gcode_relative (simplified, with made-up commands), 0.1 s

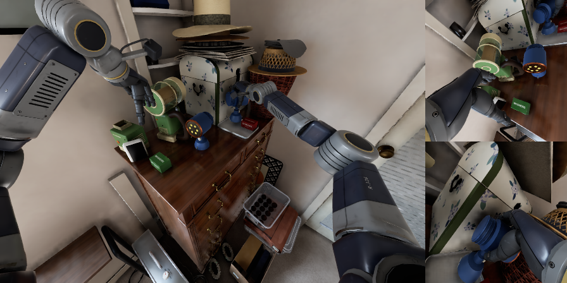R 834 -219 160, 59 10 -80, 79 14 60, 80, tips 14 0 125, 21 95 126, 4 96 126, -12 96 121, -28 95 107. L 543 134 250, 1 0 -100, -100 -1 -1, 96, tips 15 12 123, 21 -106 124, 4 -106 125, -13 -107 122, -28 -104 102. Camera 123 -38 448, 78 -6 -62, -9 -100 -2

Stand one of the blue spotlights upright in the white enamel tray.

T1 G91 G1 X0.1 Y-0.2 Z-1.4 A0.0 B0.0 C0.0 S65.1
